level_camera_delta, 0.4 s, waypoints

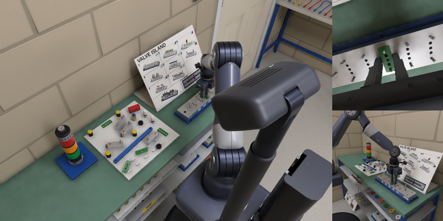R 204 1053 1011, 1 100 0, 69 -1 73, 24. Base. Camera 1904, 0 76 65, 100 0 0

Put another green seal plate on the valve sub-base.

R500496500500500500512 B500500500
